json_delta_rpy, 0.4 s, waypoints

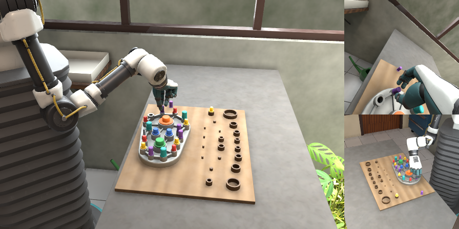R 444 -188 84, 5 3 -100, 79 61 6, 18, tips 14 31 124, 25 65 126, 6 63 125, -10 42 57, -22 41 52. Base. Camera -125 -1140 687, 47 73 -50, 84 -54 0

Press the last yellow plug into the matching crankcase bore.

{"arm": {"position": {"x": 103.6, "y": -33.7, "z": 9.8}, "rotation": {"roll": -0.2, "pitch": 0.4, "yaw": -0.5}, "grip": 0.22, "thumb": {"thumb_x": 1.1, "thumb_y": -2.9, "thumb_z": 0.0}, "index": {"index_x": -1.1, "index_y": 0.9, "index_z": 0.0}, "middle": {"middle_x": 0.0, "middle_y": 2.5, "middle_z": 0.0}, "ring": {"ring_x": 0.0, "ring_y": -1.8, "ring_z": 6.6}, "little": {"little_x": 0.9, "little_y": -1.5, "little_z": 6.6}}, "base": {"forward": -0.1, "left": -0.1, "turn_left": 0.0}}
